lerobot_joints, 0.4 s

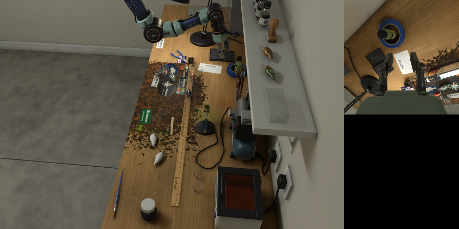R joints -95 21 93 2 -97 35, -50 521 143, -5 29 -96, 86 -47 -19, 44. Torso joints 607. Base. Camera 1438 413 1088, -72 -8 -69, -11 99 -1
{"j1.pos": -94.8, "j2.pos": 21.4, "j3.pos": 93.1, "j4.pos": 1.6, "j5.pos": -97.5, "j6.pos": 35.4, "grip.pos": 46, "t1.pos": 607.0, "forward.pos": 0.0, "left.pos": 0.0, "turn_left.pos": 0.0}

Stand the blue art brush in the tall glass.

{"j1.pos": -92.4, "j2.pos": 23.0, "j3.pos": 89.8, "j4.pos": 5.9, "j5.pos": -102.0, "j6.pos": 49.0, "grip.pos": 46, "t1.pos": 607.0, "forward.pos": -0.2, "left.pos": 0.0, "turn_left.pos": 0.0}
